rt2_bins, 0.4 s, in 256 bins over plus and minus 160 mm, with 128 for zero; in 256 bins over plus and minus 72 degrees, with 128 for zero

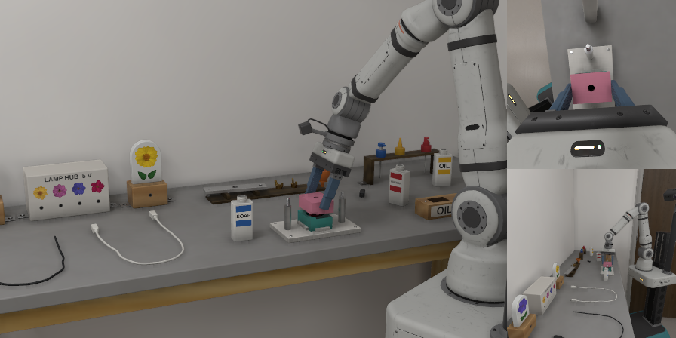R 463 17 73, 16 32 -93, 90 -44 0, 69. Base. Camera -552 1331 613, 65 -71 -27, -74 -68 -1

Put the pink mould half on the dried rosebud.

0 129 129 126 128 128 128 115 128 128 128
